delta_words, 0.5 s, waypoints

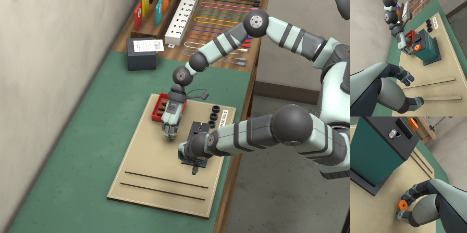R 21 1360 1445, 0 100 0, -41 0 -91, 18, tips 13 23 104, 20 54 105, 5 54 105, -8 34 56. L 71 1238 1180, -1 100 0, 36 0 -93, 34, tips 13 -16 104, 20 -63 105, 5 -63 105, -8 -34 55. Base. Camera 2236, 1 66 75, 100 -2 0

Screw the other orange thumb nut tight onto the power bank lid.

R right 1 up 40 tipaway 0 close 17t501507498i499496499m500497499r500500496 L close 1t500500500i500500500m500500500r500500499 B501501500
